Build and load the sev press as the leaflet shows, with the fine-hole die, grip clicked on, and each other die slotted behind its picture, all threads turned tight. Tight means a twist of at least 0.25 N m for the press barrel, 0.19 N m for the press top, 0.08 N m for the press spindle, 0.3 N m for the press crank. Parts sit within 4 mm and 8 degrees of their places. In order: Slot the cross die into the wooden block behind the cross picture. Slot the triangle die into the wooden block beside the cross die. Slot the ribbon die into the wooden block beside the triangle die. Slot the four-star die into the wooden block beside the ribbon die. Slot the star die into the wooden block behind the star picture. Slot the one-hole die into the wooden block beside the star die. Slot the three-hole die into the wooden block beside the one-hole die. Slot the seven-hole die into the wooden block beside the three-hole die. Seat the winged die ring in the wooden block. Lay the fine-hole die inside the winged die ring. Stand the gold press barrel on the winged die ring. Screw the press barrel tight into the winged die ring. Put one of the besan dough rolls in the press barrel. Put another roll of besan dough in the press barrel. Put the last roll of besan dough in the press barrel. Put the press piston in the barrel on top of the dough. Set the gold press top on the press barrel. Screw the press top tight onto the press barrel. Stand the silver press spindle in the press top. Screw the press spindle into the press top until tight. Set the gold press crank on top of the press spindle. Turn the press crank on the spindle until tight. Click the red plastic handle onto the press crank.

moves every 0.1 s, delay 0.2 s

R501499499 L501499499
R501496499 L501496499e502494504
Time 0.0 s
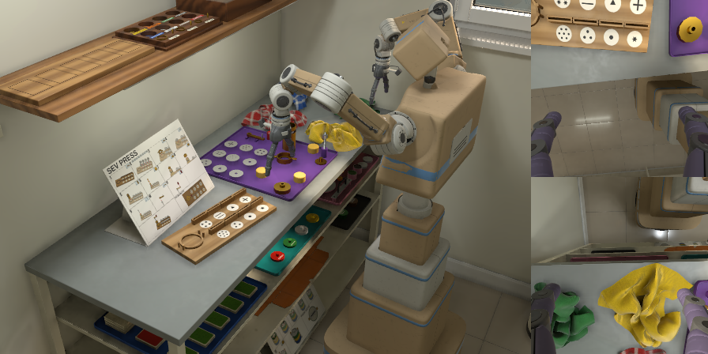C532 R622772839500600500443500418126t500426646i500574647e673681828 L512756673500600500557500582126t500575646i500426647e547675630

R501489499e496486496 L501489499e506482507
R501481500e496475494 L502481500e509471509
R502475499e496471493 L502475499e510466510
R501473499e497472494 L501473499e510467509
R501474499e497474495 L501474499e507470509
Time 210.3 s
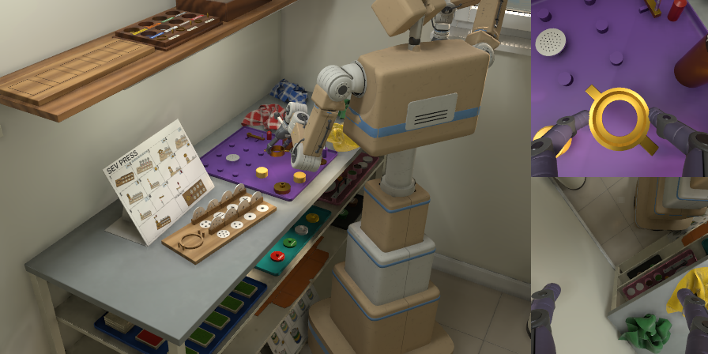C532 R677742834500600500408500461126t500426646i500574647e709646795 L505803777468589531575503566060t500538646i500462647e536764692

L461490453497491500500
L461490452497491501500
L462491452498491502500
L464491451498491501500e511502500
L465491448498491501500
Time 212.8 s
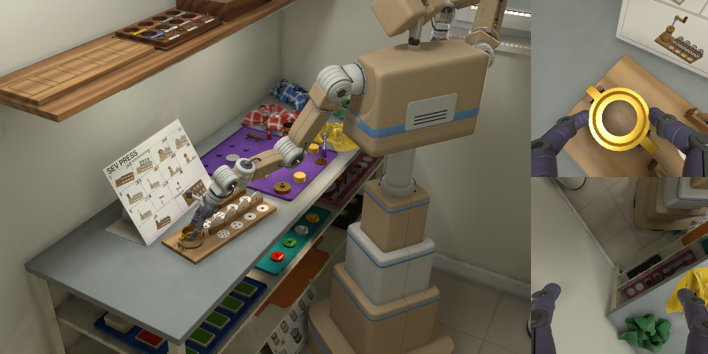C532 R676742834500600500408500461126t500426646i500574647e709646795 L438810649448585498495500600060t500538646i500462647e521758694

hold
hold
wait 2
L502497500
hold
hold
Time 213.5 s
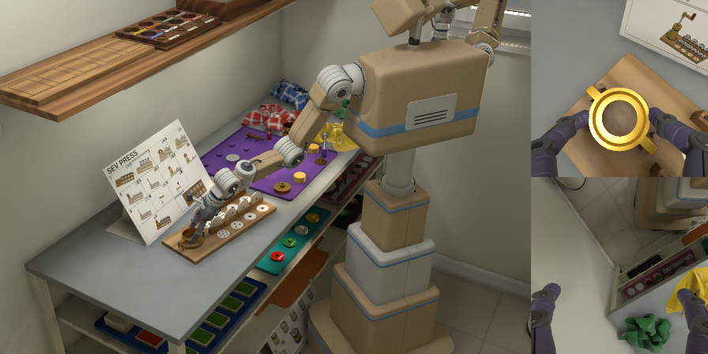C532 R676742834500600500408500461126t500426646i500574647e709646795 L438810649447585497494500600060t500538646i500462647e521758694

hold
L500499499
L499500500500501499500
L499501500
L500501500500501499500
hold
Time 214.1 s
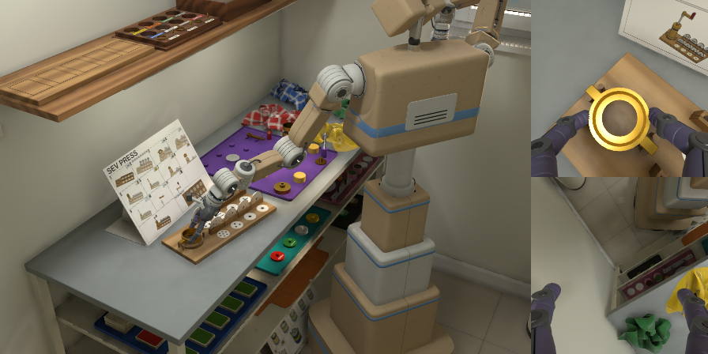C532 R676742834500600500408500461126t500426646i500574647e709646795 L437811650448585497495500600060t500538646i500462647e521758693

L501498500
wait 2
L501499500
L502500501
L502501501
L501502500
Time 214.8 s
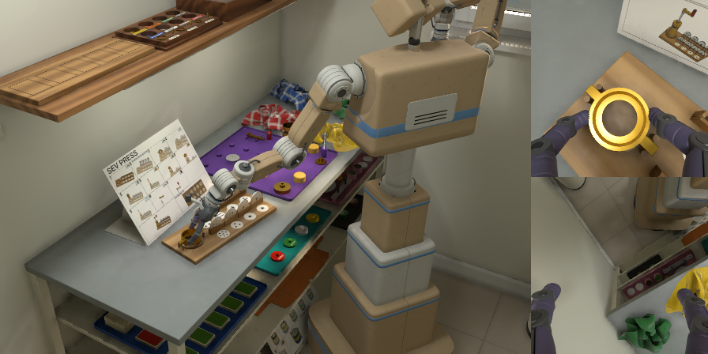C532 R676742834500600500408500461126t500426646i500574647e709646795 L437812650449586497495500600060t500538646i500462647e521758693

L501502499
L501502499
L501502499
L501501500
L501501500
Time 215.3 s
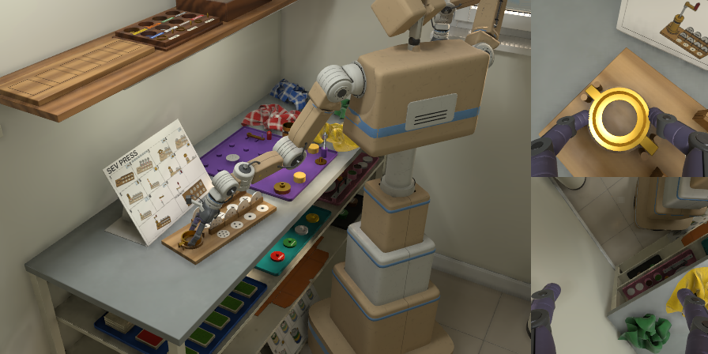C532 R676742834500600500408500461126t500426646i500574647e709646795 L437814650449586497495500600060t500538646i500462647e521758693

hold
hold
L501500499501501500500
hold
L501500500
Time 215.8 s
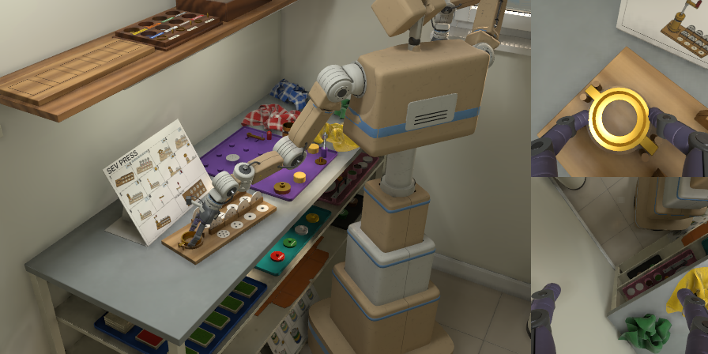C532 R677742834500600500408500461126t500426646i500574647e709646795 L437814650448586497496500600060t500538646i500462646e521758693

Lt500487498i500519497
Lt500496499i500507499
Lt500501500i500499500
Lt500503500i500497500
L501500499t500504500i500495500
Lt500506500i500493501
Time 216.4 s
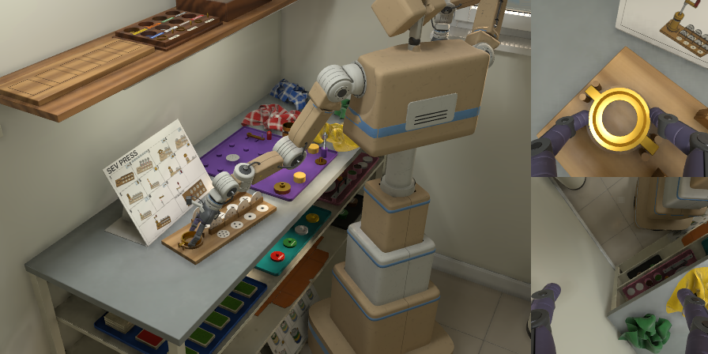C532 R677742834500600500408500461126t500426646i500574647e709646795 L438814650448586498496500600065t500541646i500459646e521758693

Lt500504500i500496500
hold
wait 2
L501485500t500495500i500505500
L502471503500502500500
L505467520500509498500t500498500i500503500
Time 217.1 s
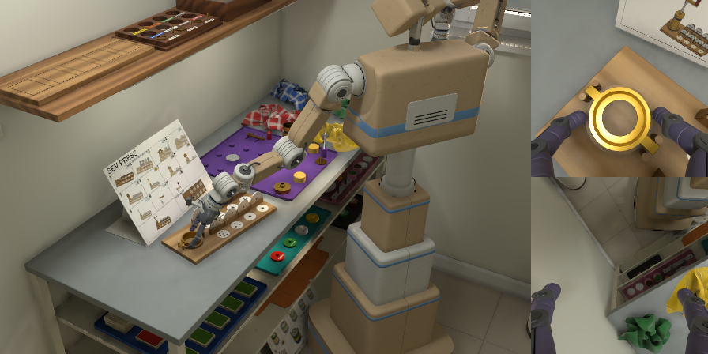C532 R677742834500600500408500461126t500426646i500574647e709646795 L437814650449586498496500600074t500546646i500455646e520758693

L508472539499515497500t500491499i500514499
L511479551499516497500t500496500i500506500
L513485557500514498500t500501500i500499500
L513489559501511498500
L512491559501510499500
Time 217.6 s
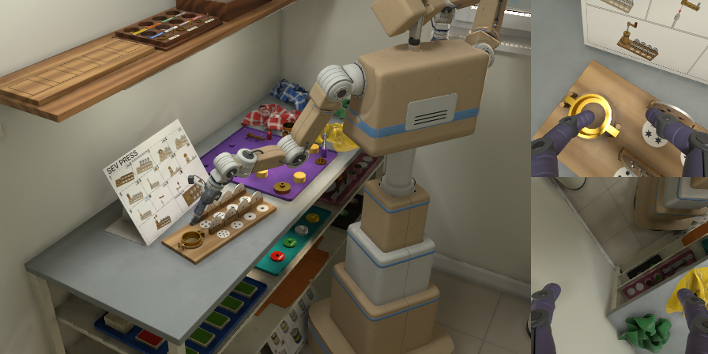C532 R677742834500600500408500461126t500426646i500574647e709646795 L442800671452587507518501598057t500538646i500465646e527760701

L513493560501510499500
L513494561501509499500
L513496559501508499500
L513497560501509500500
L512497560501509500500
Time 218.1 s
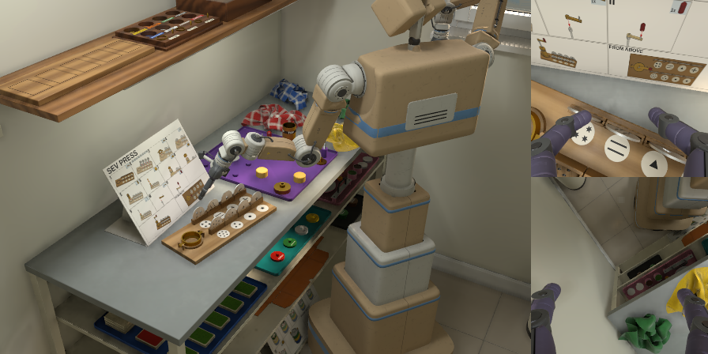C532 R677742834500600500408500461126t500426646i500574647e709646795 L448796703456588515533501594063t500541646i500461646e538764704

L512498560501508499500
L512499559501508499500
L512500560501509500500
L513501560501509500500
L513501560501509500500
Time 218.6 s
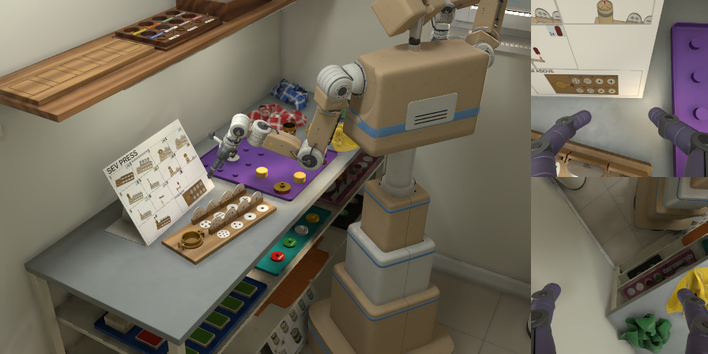C532 R677742834500600500408500461126t500426646i500574647e709646795 L455796736459589521547501588063t500541646i500460646e540764701

L512502559501509500500
L512503559502509500500
L512505560502510501500
L512508559502511501500e493491526
L512512556502514501500
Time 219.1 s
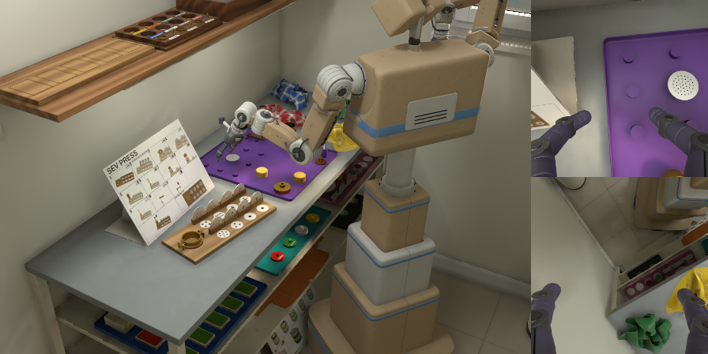C532 R677742834500600500408500461126t500426646i500574647e709646795 L461798765462588528559500581063t500541646i500460646e534761709

L510516550502515501500
L507520534502513501500
L503521515502509502500
L502514504502505501500
L501505499
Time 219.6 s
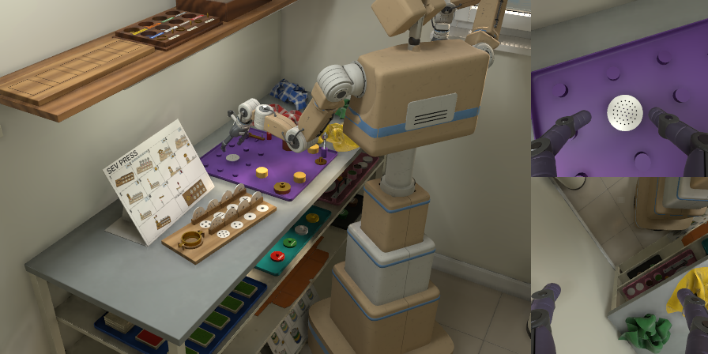C532 R677742834500600500408500461126t500426646i500574647e710646794 L466806790468587537576500565064t500541646i500460646e533757720

hold
hold
hold
hold
hold
L500499498
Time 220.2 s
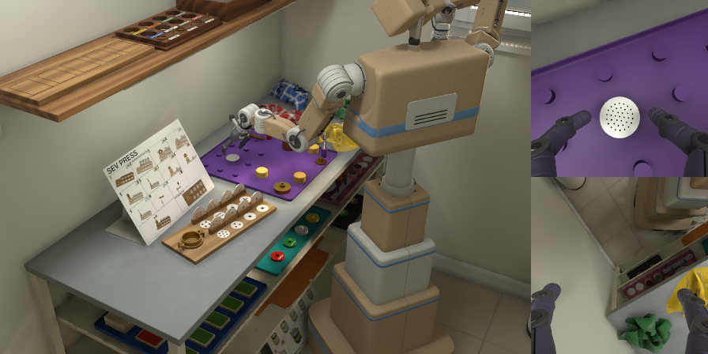C532 R677742834500600500408500461126t500426646i500574647e709646794 L466809791469587539578500563064t500541646i500460646e534757720

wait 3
L500504499
L500510499500501500500
L499514499
L500515499
L500513499500500501500
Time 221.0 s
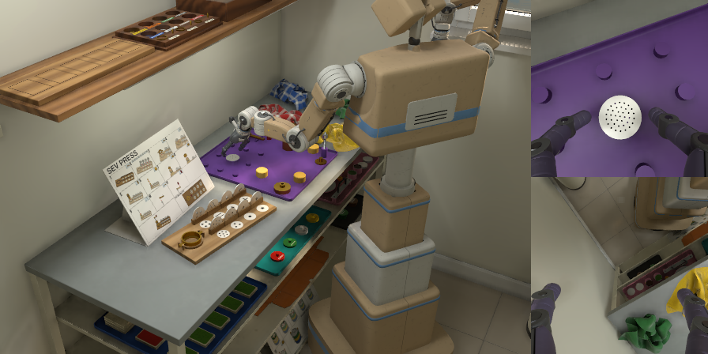C532 R677742834500600500408500461126t500426646i500574647e709646794 L466813791469587539578500562064t500541646i500460646e533757720

L500510499
L501505499
hold
L501499499
hold
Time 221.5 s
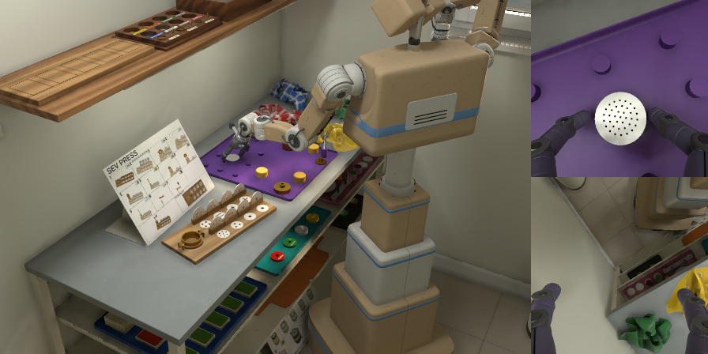C532 R677742834500600500408500461126t500426646i500574647e710646794 L466818791468586539578501562064t500541646i500460646e533757720

Lt500495500i500505500
hold
Lt500495500i500505500
Lt500495500i500505500
Lt500500501i500501500
Lt500497499i500506499
Lt500492498i500513498
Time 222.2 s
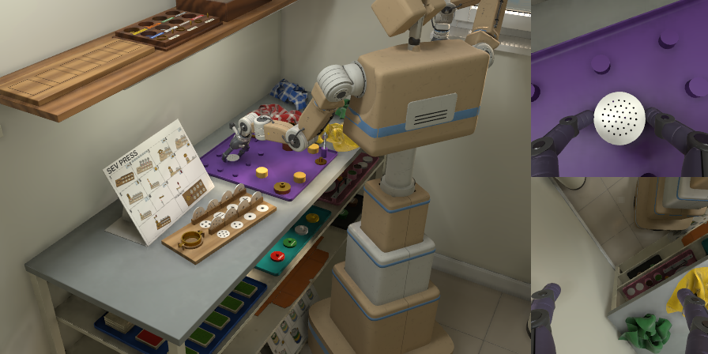C532 R677742834500600500408500461126t500426646i500574647e709646794 L466818791468586539578501562054t500536646i500465647e533757720

Lt500488497i500517496
Li500516497
Lt500488498i500517497
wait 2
L500495499
L500491499
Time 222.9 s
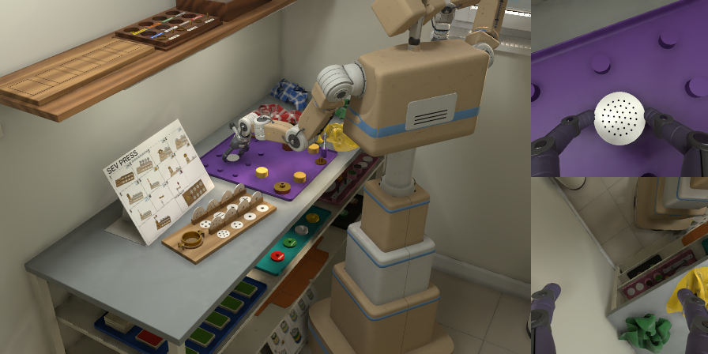C532 R677742834500600500408500461126t500426646i500574647e710646794 L466818791468586539578501562051t500534646i500466646e533757720

L500488499
L501486499
L501487499
L500491499
L500495499
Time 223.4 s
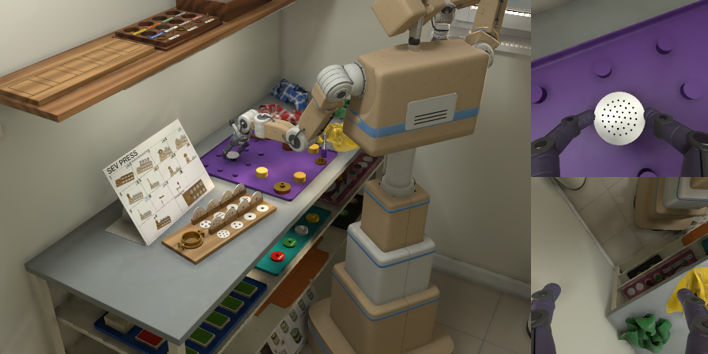C532 R677742834500600500408500461126t500426646i500574647e710646794 L466814791468586539578501562051t500534646i500466646e534757720

hold
L500498498
hold
L500498497
L498497487499497499500
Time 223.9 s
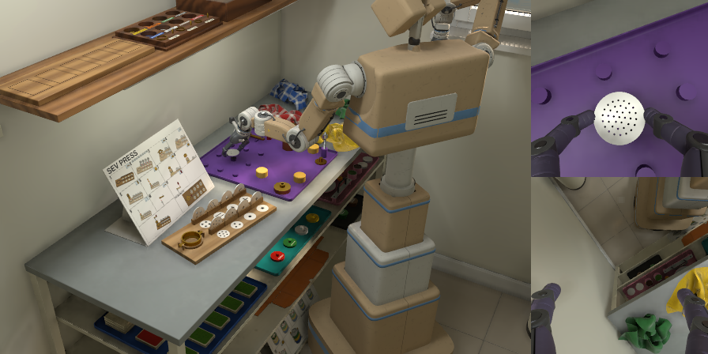C532 R677742834500600500408500461126t500426646i500574647e709646794 L466812791468586539578501562051t500534646i500466646e534757720

L496495474498494498500
L495492464498493497500
L494490458498492497500
L493488453497491497500
L493487451497491496500
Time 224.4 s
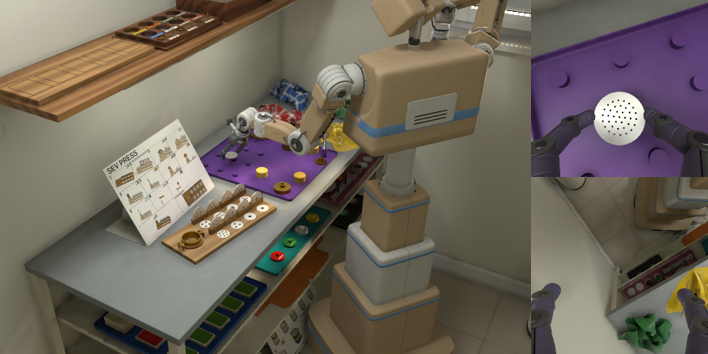C532 R677742834500600500408500461126t500426646i500574647e710646794 L464810779468588534573500569051t500534646i500466646e536760714

L493487451497492497500
L493487452497492497500
L492487451498492497500
L492488451498492497500
L491489449497493498500
